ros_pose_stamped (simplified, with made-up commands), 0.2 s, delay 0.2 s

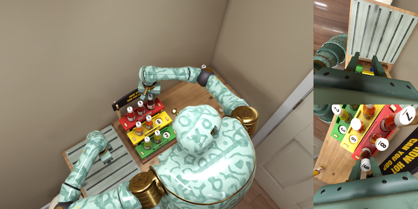R 481 -53 1030, -1 0 -100, 66 75 -1, 27. L 343 300 985, -1 -1 -100, 100 0 -1, 39. Base. Camera -114 298 2168, 41 -27 -87, -56 -83 -1
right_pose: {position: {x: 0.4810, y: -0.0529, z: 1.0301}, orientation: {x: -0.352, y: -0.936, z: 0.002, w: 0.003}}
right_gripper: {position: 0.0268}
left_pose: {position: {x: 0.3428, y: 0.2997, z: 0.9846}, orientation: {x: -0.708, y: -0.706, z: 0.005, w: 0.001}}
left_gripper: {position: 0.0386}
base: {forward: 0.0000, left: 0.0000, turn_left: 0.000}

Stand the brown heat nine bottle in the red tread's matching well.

right_pose: {position: {x: 0.4811, y: -0.0527, z: 1.0190}, orientation: {x: -0.353, y: -0.936, z: 0.001, w: 0.003}}
right_gripper: {position: 0.0167}
left_pose: {position: {x: 0.3424, y: 0.2996, z: 0.9848}, orientation: {x: -0.708, y: -0.706, z: 0.005, w: 0.001}}
base: {forward: -0.0001, left: -0.0001, turn_left: 0.000}
